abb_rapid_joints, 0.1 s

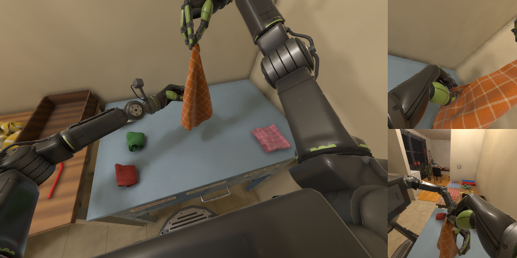R joints 96 20 -51 37 129 -115 -28, 495 -127 1229, -58 28 -77, 12 96 26, 0, tips 15 47 123, 22 52 126, 3 47 125, -13 47 122, -28 49 109. L joints 69 26 -83 89 112 -5 44, 531 -120 1030, -22 -97 -14, -98 22 1, 7, tips 16 -34 124, 21 -55 126, 4 -58 125, -12 -59 121, -28 -56 110. Torso joints 412. Base. Head -15 52. Camera 97 -20 1374, 59 -16 -79, -26 -97 0
T_ROB_R: MoveAbsJ [96.2,19.9,-50.7,36.9,128.9,-114.9,-28.4], vmax, fine, tool0;
T_ROB_R: g_MoveTo 0.0;
T_ROB_R: Set_thumb [15.0,47.0,123.4];
T_ROB_R: Set_index [21.6,52.5,126.3];
T_ROB_R: Set_middle [3.2,46.6,125.3];
T_ROB_R: Set_ring [-12.8,47.3,121.8];
T_ROB_R: Set_little [-27.6,49.0,109.3];
T_ROB_L: MoveAbsJ [68.8,26.3,-82.8,88.9,112.4,-5.5,43.9], vmax, fine, tool0;
T_ROB_L: g_MoveTo 7.5;
T_ROB_L: Set_thumb [15.5,-34.3,124.3];
T_ROB_L: Set_index [21.1,-55.2,125.8];
T_ROB_L: Set_middle [3.7,-58.4,125.0];
T_ROB_L: Set_ring [-12.3,-58.7,121.4];
T_ROB_L: Set_little [-27.9,-56.2,109.5];
Set_torso [412.4];
Set_base [0.0,0.0,0.0];
Set_head [-15.1,52.1];

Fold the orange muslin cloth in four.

T_ROB_R: MoveAbsJ [96.2,19.9,-50.7,36.8,128.9,-115.0,-28.4], vmax, fine, tool0;
T_ROB_R: Set_thumb [21.3,86.3,97.6];
T_ROB_R: Set_index [18.3,25.7,112.8];
T_ROB_R: Set_middle [5.6,34.8,118.2];
T_ROB_R: Set_ring [-12.8,47.2,121.8];
T_ROB_R: Set_little [-27.6,48.9,109.3];
T_ROB_L: MoveAbsJ [69.4,26.3,-83.8,89.2,112.3,-4.7,44.4], vmax, fine, tool0;
T_ROB_L: g_MoveTo 0.0;
T_ROB_L: Set_thumb [14.5,-38.3,124.3];
T_ROB_L: Set_index [21.1,-49.2,124.8];
T_ROB_L: Set_middle [3.7,-53.4,125.0];
T_ROB_L: Set_ring [-12.4,-53.7,121.4];
T_ROB_L: Set_little [-27.9,-50.2,109.5];
Set_base [0.0,0.1,0.0];
Set_head [-15.2,52.1];
